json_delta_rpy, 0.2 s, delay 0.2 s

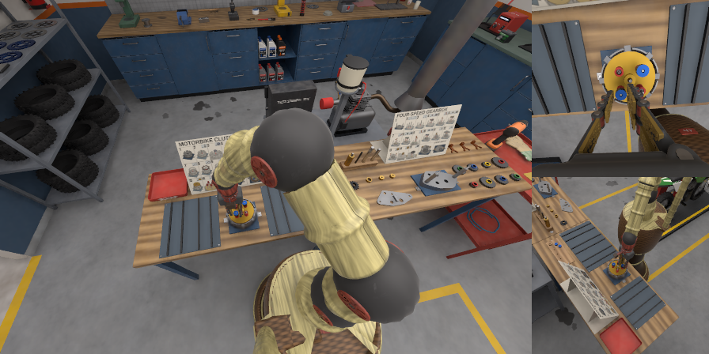R 420 242 119, 0 0 -100, -5 -100 0, 27. Base. Camera 46 181 925, 55 -11 -83, -20 -98 0

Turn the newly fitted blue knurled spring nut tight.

{"arm": {"grip": 0.09}}
